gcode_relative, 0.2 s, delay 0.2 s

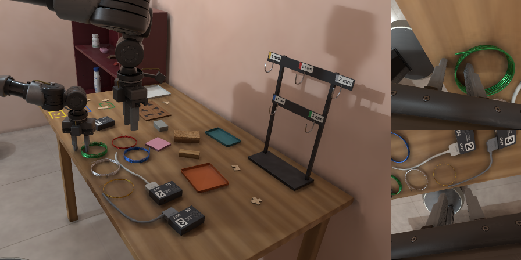R 487 -283 1042, 0 0 -100, 0 -100 0, 32. L 441 61 794, 0 0 -100, 82 -57 0, 32. Base. Camera 121 -1048 1462, 55 70 -46, 81 -59 7

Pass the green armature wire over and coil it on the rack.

T2 G91 G1 X0.0 Y0.0 Z0.0 A0.0 B0.0 C0.0 S0.3
